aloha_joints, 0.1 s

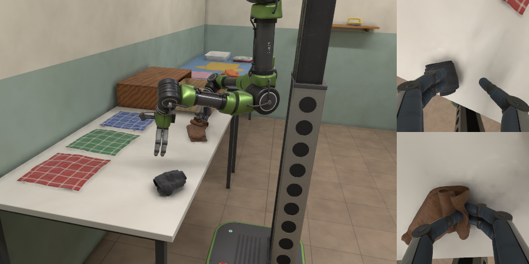R joints 39 -9 89 54 -96 73, 373 -296 22, 11 24 -96, -40 -88 -27, 2, tips 0 -8 139, 12 11 143, -12 11 142. L joints 33 -11 114 42 -101 85, 396 332 137, 13 5 -99, 36 -93 0, 59, tips 0 39 146, 12 -38 147, -12 -38 146. Torso joints 751. Base. Camera 30 1386 642, 19 -91 -37, -98 -22 3
[0.568, -0.191, 1.988, 0.726, -1.760, 1.479, 0.47, 0.000, 0.039, 0.146, 0.012, -0.038, 0.147, -0.012, -0.038, 0.146, 0.679, -0.163, 1.552, 0.935, -1.668, 1.279, 0.01, 0.000, -0.008, 0.139, 0.012, 0.011, 0.143, -0.012, 0.011, 0.142, 0.751, 0.000, 0.000, 0.000]

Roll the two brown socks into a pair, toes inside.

[0.568, -0.191, 1.988, 0.726, -1.760, 1.479, 0.47, 0.000, 0.039, 0.146, 0.012, -0.038, 0.147, -0.012, -0.038, 0.146, 0.714, -0.145, 1.503, 0.998, -1.701, 1.240, 0.00, 0.000, 0.008, 0.130, 0.012, -0.006, 0.137, -0.012, -0.004, 0.137, 0.751, 0.000, 0.000, 0.000]
